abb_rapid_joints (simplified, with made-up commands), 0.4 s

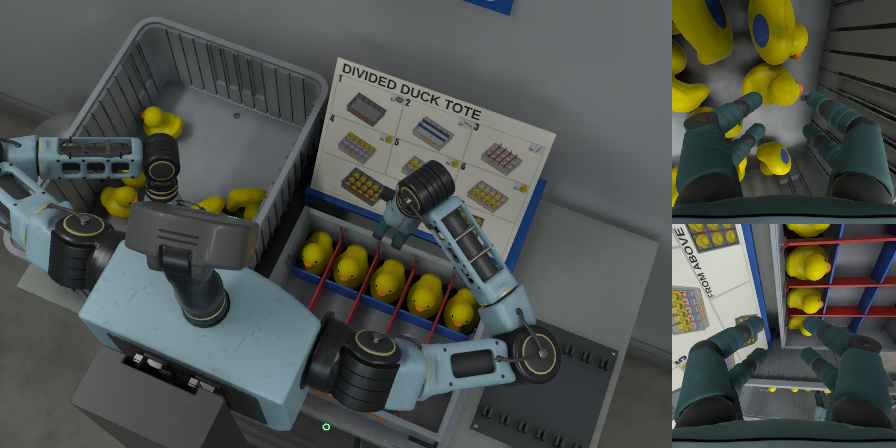R joints 47 53 -42 127 -102 98 63, 401 -158 252, 9 24 -97, -100 4 -9, 36, tips 19 -26 131, 19 26 131, -19 26 131, -19 -26 131. L joints 53 77 -81 134 83 -87 58, 239 256 126, -36 -1 -93, -93 -3 36, 40, tips 19 28 131, 19 -28 131, -19 -28 131, -19 28 131. Torso joints 681. Base. Camera -240 -343 1699, 37 18 -91, 40 -92 -1
T_ROB_R: MoveAbsJ [46.6,53.2,-42.1,127.2,-102.0,97.8,62.8], v10, fine, tool0;
T_ROB_R: g_MoveTo 36.5;
T_ROB_R: Set_thumb [18.8,-26.3,130.6];
T_ROB_R: Set_index [18.6,26.4,131.0];
T_ROB_R: Set_middle [-18.6,26.1,130.7];
T_ROB_R: Set_ring [-18.6,-26.4,130.8];
T_ROB_L: MoveAbsJ [53.2,77.3,-80.8,134.2,83.4,-87.2,58.4], v10, fine, tool0;
T_ROB_L: g_MoveTo 40.4;
T_ROB_L: Set_thumb [19.1,28.4,131.1];
T_ROB_L: Set_index [18.6,-28.3,130.7];
T_ROB_L: Set_middle [-18.6,-28.2,131.4];
T_ROB_L: Set_ring [-18.6,28.4,130.6];
Set_torso [680.8];
Set_base [0.0,0.0,0.0];

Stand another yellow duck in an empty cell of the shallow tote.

T_ROB_R: g_MoveTo 36.8;
T_ROB_R: Set_thumb [18.8,-26.4,130.6];
T_ROB_R: Set_index [18.6,26.8,130.8];
T_ROB_R: Set_middle [-18.6,26.4,130.6];
T_ROB_R: Set_ring [-18.6,-26.0,130.8];
T_ROB_L: MoveAbsJ [48.9,76.4,-83.9,132.8,77.8,-82.4,59.2], v80, fine, tool0;
T_ROB_L: g_MoveTo 46.4;
T_ROB_L: Set_thumb [18.1,31.4,131.1];
T_ROB_L: Set_index [18.6,-31.3,130.7];
T_ROB_L: Set_middle [-18.6,-31.2,131.4];
T_ROB_L: Set_ring [-18.6,31.4,130.6];
Set_base [-0.2,0.0,0.0];
